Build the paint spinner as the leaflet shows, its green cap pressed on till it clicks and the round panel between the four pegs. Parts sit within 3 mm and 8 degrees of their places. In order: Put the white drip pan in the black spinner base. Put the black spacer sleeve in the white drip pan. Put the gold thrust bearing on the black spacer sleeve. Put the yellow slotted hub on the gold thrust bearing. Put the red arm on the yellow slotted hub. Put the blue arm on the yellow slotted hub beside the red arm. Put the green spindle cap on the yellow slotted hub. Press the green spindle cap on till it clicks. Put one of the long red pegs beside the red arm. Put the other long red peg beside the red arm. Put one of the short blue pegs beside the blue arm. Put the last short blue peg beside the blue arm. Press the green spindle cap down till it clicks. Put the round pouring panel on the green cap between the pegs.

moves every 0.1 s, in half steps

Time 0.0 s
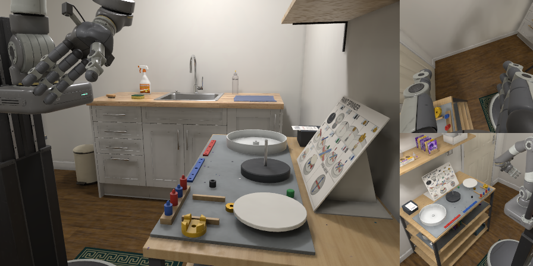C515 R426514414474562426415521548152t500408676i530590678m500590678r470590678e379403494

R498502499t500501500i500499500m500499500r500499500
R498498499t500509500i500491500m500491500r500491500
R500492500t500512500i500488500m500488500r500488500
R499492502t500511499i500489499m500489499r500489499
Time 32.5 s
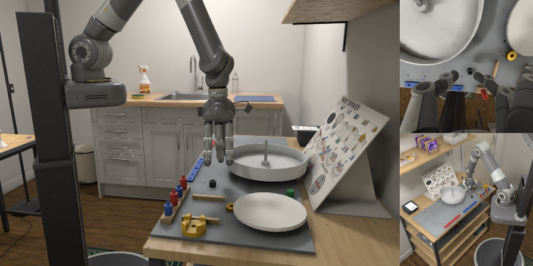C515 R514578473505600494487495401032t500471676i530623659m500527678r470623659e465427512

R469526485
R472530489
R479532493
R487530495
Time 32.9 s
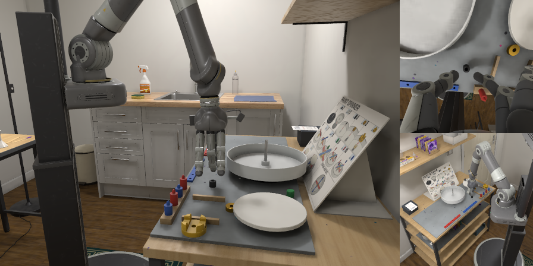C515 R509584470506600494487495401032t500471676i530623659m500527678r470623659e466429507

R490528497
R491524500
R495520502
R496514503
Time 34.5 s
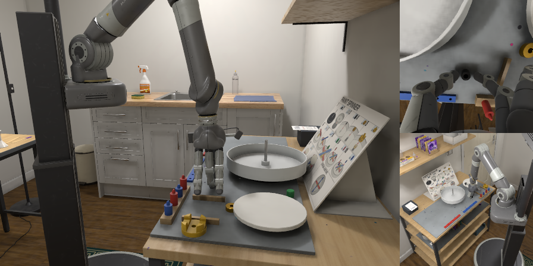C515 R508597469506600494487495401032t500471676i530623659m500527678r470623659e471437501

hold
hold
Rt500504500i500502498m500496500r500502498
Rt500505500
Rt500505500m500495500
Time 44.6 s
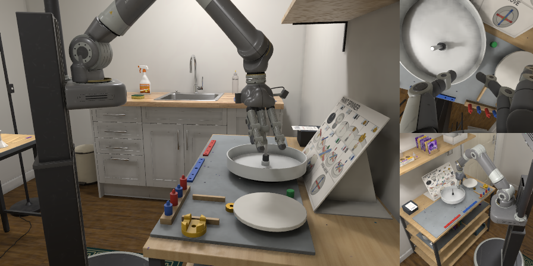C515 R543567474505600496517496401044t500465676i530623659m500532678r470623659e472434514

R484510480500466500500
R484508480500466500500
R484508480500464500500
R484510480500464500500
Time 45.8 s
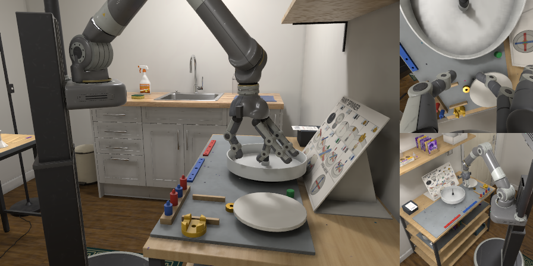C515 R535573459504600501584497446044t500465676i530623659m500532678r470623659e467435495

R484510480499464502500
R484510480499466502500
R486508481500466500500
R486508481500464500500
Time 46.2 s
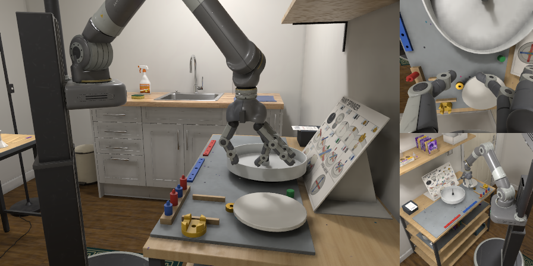C515 R532575454503600501596497472044t500465676i530623659m500532678r470623659e465437489

R484508480500464500500
R484508480500466500500
R486508481500464500500
R485510478497464501500
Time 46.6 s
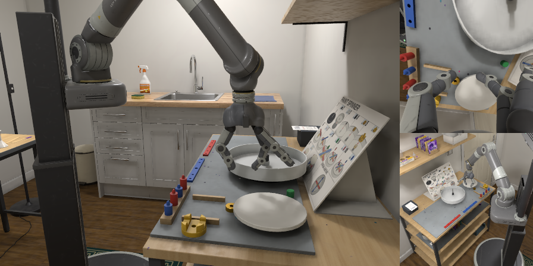C515 R529577449502600502600498500044t500465676i530623659m500532678r470623659e463438483

R484510480497466501500
R486510481500466500500
R486508481500464500500
R484508480498464499500
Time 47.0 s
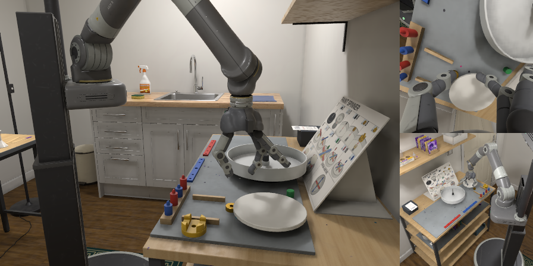C515 R527579445501600502596498527044t500465676i530623659m500532678r470623659e461440478

R485508482498468499500
R490506490500480500500
hold
hold
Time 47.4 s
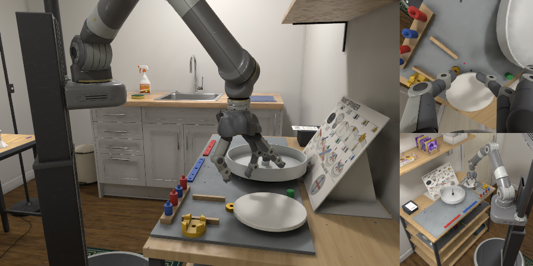C515 R525580442501600502590498543044t500465676i530623659m500532678r470623659e459441475

hold
R492502493498486499500
R486506483498470499500
R484510480500464500500e492524466
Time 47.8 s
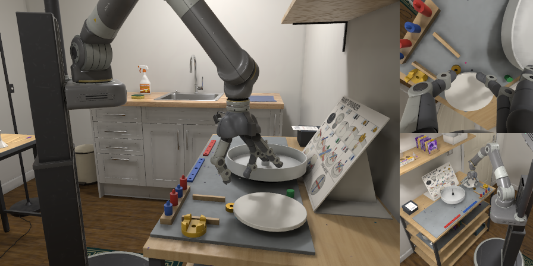C515 R524581440501600501585498553044t500465676i530623659m500532678r470623659e458442474

R485510478500464500500
R484512480498464499500
R485514482497464501500
R485520482499466502500
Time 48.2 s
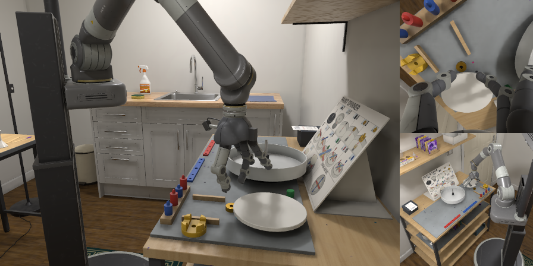C515 R521583435500600501567499574044t500465676i530623659m500532678r470623659e456444468

R486526483500470500500
R491532488498480499500
R494528494498490499500
R495518502
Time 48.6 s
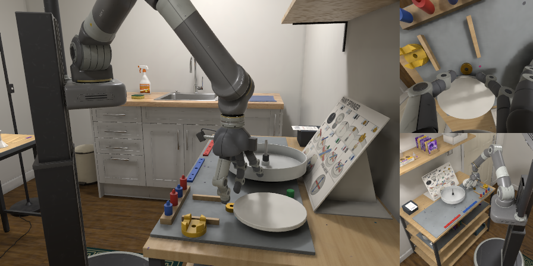C515 R519589432500600501554500584044t500465676i530623659m500532678r470623659e456449464

R496504503
hold
R497500501
hold
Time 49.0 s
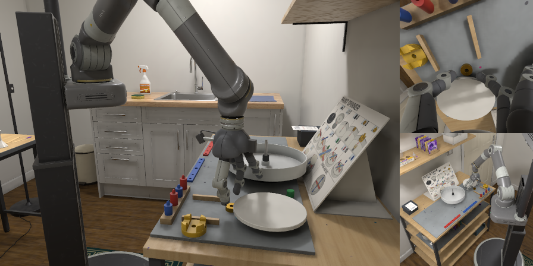C515 R519590432500600500554500584044t500465676i530623659m500532678r470623659e456449464

R499510502500498500500
R501520503
R501530503
R501534503501500498500
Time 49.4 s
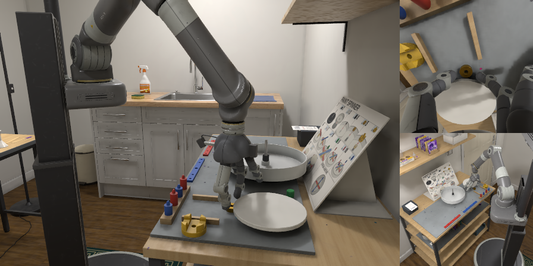C515 R520594432500600500553500585044t500465676i530623659m500532678r470623659e457452463

R499528502
R497518501
hold
R496506503t500504500m500495500
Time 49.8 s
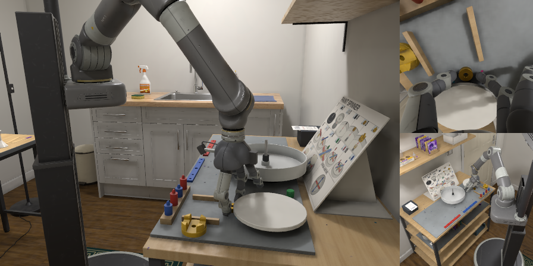C515 R520598432501600500553499585044t500465676i530623659m500532678r470623659e458455463

hold
Rm500495500
Rt500505500m500494500
hold
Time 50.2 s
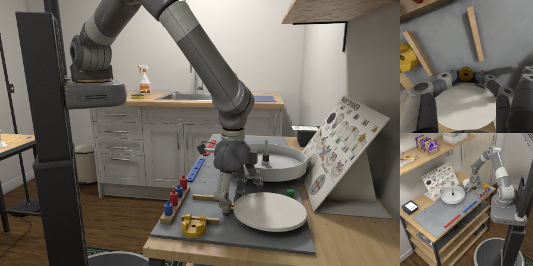C515 R520598432501600501553499585040t500467676i530623659m500530678r470623659e458455463

Rt500505500m500494500
Rt500505500m500494500
Rt500505500m500493499
Rt500506500m500493499
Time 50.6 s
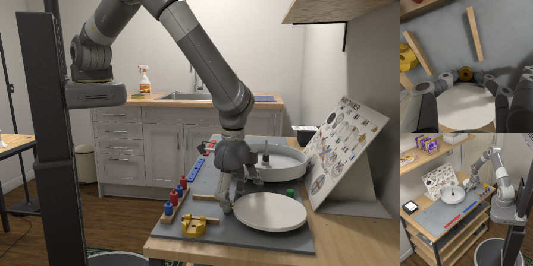C515 R520597432501600501553499585034t500470676i530623659m500527679r470623659e458455463

Rm500493499
Rt500502500m500499500
Rt500504499i500501499m500494498r500501499
Rt500508497i500497502m500488495r500497502
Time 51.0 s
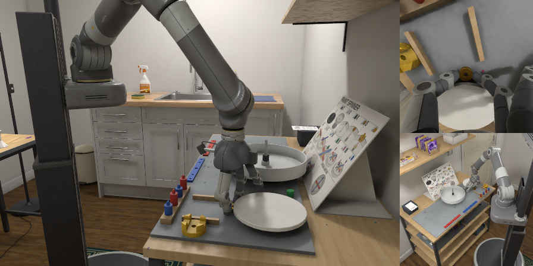C515 R520597432500600500553500585029t500471676i530623659m500523678r470623659e458454463

Rt500512496i500493506m500483494r500493506
Ri500492507m500485495r500492507
Ri500494505r500494505
Rt500511497i500494504r500494504
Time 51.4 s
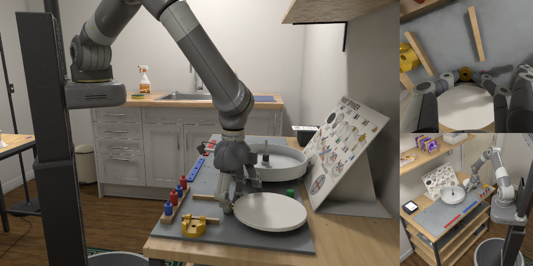C515 R520598432500600500553500585026t500472676i530614666m500521677r470614666e458455463

hold
Ri500497502r500497502
R496506507
R490504510
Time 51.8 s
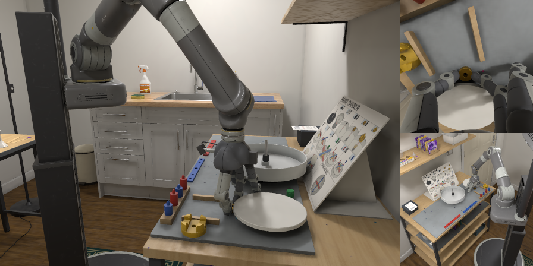C515 R520598432500600500553500585026t500472676i530605672m500521677r470605672e458454463

R486502513
R484500512
R485492510
R491478504
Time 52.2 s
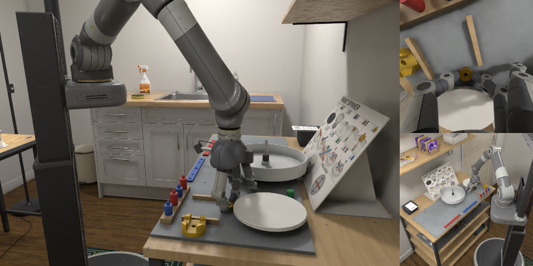C515 R518597434500600501553499585026t500472676i530605672m500522678r470605672e457452463

R498454503500504500500
R503432511500510500500
R510426524500518500500
R516436534500528500500
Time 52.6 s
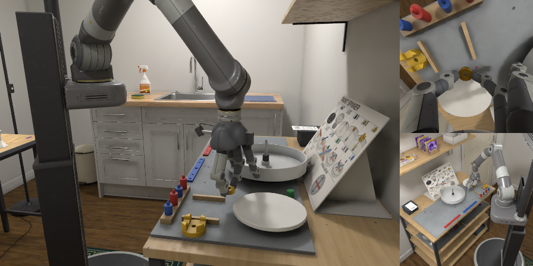C515 R519584436501600500559499580026t500472676i530605672m500522678r470605672e454443468

R518452537500534500500
R520466538502536501500
R518476537502536501500
R518482537500536500500
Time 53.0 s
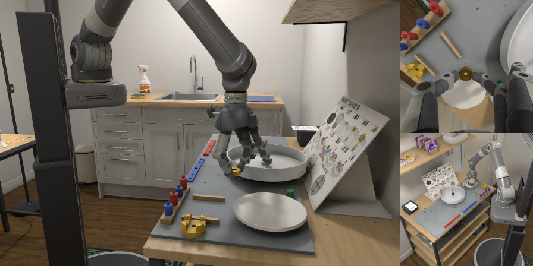C515 R524575444501600501579499561026t500472676i530605672m500522678r470605672e456437476

R519488540500536500500
R519490540500536500500
R519492540500536500500
R518492537500536500500
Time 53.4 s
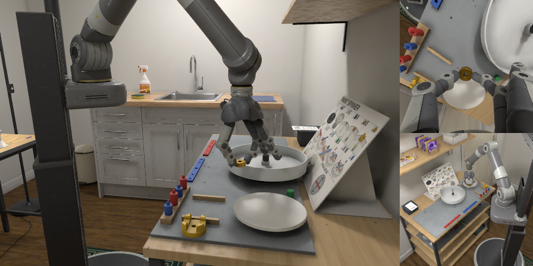C515 R529573453501600500593499537026t500472676i530605672m500522678r470605672e460435483

R518492537500534500500
R518492537500534500500
R519492540500536500500
R519490540500536500500
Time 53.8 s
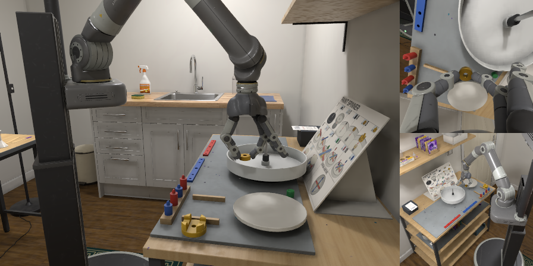C515 R533571461501600500600499510026t500472676i530605672m500522678r470605672e464434490

R518490537500536500500
R518492537500536500500
R517492539500534500500e520510518
R519492540500534500500
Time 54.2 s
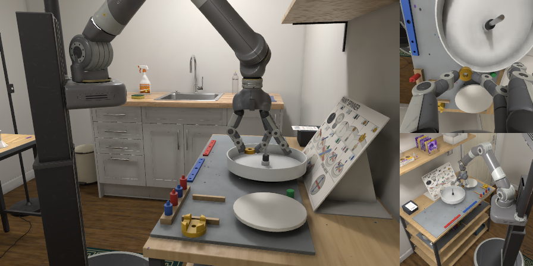C515 R538569468500600500599500485026t500472676i530605672m500522678r470605672e467434497

R520492538501536498500
R520492538501536498500
R518490537500536500500
R517492539500536500500
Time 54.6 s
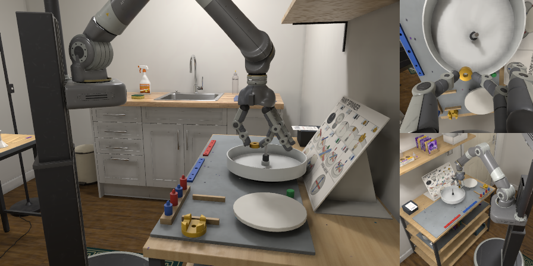C515 R543567477501600500589499455026t500472676i530605672m500522678r470605672e470433504

R517492539500534500500
R518492537498534499500
R518492537498534499500
R518492537500534500500
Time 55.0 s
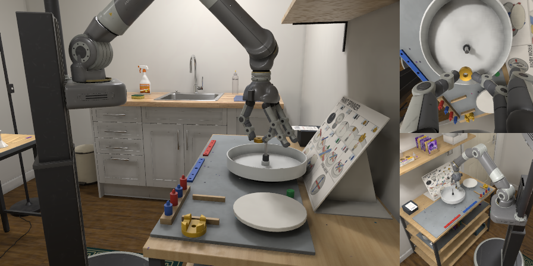C515 R548565486501600499574499432026t500472676i530605672m500522678r470605672e472434511

R514494533500528500500
R509496521500518500500
R503496511500510500500
hold
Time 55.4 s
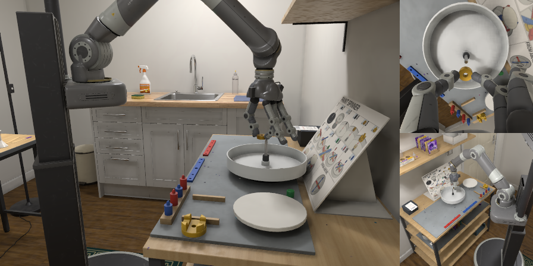C515 R551564490500600499562499422026t500472676i530605672m500522678r470605672e474435515

R496500503501500498500
hold
hold
R502500505500500500500
